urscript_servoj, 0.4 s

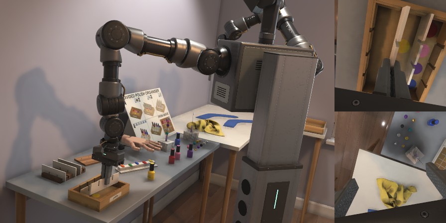R joints 136 2 -137 100 -38 38 -158, 515 -82 387, 0 0 -100, 26 97 0, 110. L joints 3 103 -107 110 12 -9 36, -8 640 69, -4 5 -100, 75 66 0, 3. Torso joints 778. Base. Camera -1186 908 628, 90 -37 -23, -35 -93 10
servoj([2.3714, 0.0288, -2.3875, 1.7476, -0.6710, 0.6708, -2.7599]) # right
rq_move(0) # right
servoj([0.0450, 1.8050, -1.8657, 1.9168, 0.2087, -0.1520, 0.6316]) # left
rq_move(247) # left
set_torso([0.778])
set_base([0.000, 0.000, 0.0000])

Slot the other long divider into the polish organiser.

servoj([0.0431, 1.7611, -1.8917, 1.8652, 0.2586, -0.1189, 0.6357]) # left
rq_move(254) # left
set_base([0.000, 0.000, -0.0002])
